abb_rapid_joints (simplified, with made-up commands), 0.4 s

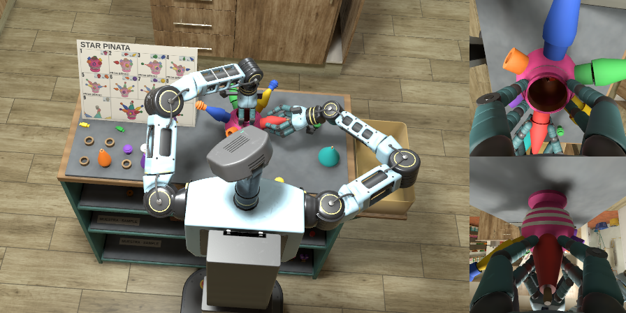R joints 96 62 -107 106 -30 41 15, 477 -88 1006, 9 88 -47, -99 10 0, 27, tips 19 -21 132, 19 22 132, -19 23 132, -19 -23 132. L joints 124 8 -119 79 -52 77 62, 487 7 1032, 0 0 -100, 100 8 0, 54, tips 19 35 130, 19 -35 131, -19 -36 131, -19 35 131. Torso joints 676. Base. Camera -635 45 2566, 53 -1 -85, 5 -100 4
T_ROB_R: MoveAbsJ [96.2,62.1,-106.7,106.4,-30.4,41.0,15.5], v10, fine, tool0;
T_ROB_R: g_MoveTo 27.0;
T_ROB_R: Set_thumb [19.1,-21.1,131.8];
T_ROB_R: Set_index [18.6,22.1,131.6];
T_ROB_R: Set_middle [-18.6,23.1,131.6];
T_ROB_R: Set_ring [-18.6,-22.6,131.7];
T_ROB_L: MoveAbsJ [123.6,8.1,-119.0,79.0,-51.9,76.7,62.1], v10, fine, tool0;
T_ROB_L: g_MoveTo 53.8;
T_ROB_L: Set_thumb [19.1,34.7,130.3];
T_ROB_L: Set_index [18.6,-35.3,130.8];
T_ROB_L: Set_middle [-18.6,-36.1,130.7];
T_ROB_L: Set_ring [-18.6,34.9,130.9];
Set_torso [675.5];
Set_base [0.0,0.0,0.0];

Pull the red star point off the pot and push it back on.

T_ROB_R: MoveAbsJ [96.2,61.9,-106.7,106.2,-30.3,41.1,15.5], v10, fine, tool0;
T_ROB_R: g_MoveTo 10.1;
T_ROB_R: Set_thumb [18.1,-13.5,128.3];
T_ROB_R: Set_index [18.6,8.7,126.3];
T_ROB_R: Set_middle [-18.6,7.6,125.9];
T_ROB_R: Set_ring [-18.6,-7.2,125.8];
T_ROB_L: MoveAbsJ [123.1,7.8,-119.5,79.1,-52.2,76.1,62.5], v10, fine, tool0;
T_ROB_L: g_MoveTo 39.1;
T_ROB_L: Set_thumb [18.7,21.8,128.2];
T_ROB_L: Set_index [18.6,-16.9,127.5];
T_ROB_L: Set_middle [-18.6,-14.9,127.0];
T_ROB_L: Set_ring [-18.6,14.1,127.0];
Set_base [0.0,-0.1,0.0];
